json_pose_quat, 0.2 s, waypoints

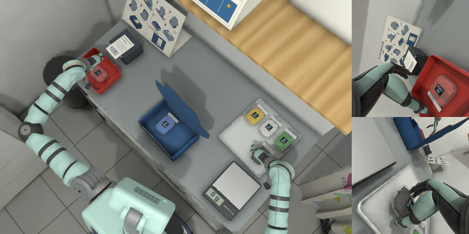R 636 -151 44, 31 0 -95, 6 100 2, 60, tips 13 3 105, 18 76 105, 3 75 105. L 437 651 122, 3 38 -93, -100 1 -2, 76, tips 13 5 104, 18 -83 105, 3 -84 105. Base. Camera 195 -138 1511, 21 24 -95, 69 -73 -3
{"right": {"position": [0.636, -0.151, 0.044], "rotation": [0.155, 0.030, 0.987, 0.005], "gripper": 0.060, "thumb": [0.013, 0.003, 0.105], "index": [0.018, 0.076, 0.105], "middle": [0.003, 0.075, 0.105]}, "left": {"position": [0.437, 0.651, 0.122], "rotation": [0.145, -0.691, 0.697, 0.126], "gripper": 0.076, "thumb": [0.013, 0.005, 0.104], "index": [0.018, -0.083, 0.105], "middle": [0.003, -0.084, 0.105]}, "base": [0.000, 0.000, 0.000]}

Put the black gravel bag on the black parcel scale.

{"right": {"position": [0.612, -0.152, 0.078], "rotation": [0.153, 0.026, 0.988, 0.006], "gripper": 0.045, "thumb": [0.014, 0.022, 0.104], "index": [0.018, 0.064, 0.106], "middle": [0.003, 0.067, 0.104]}, "left": {"position": [0.436, 0.652, 0.122]}}
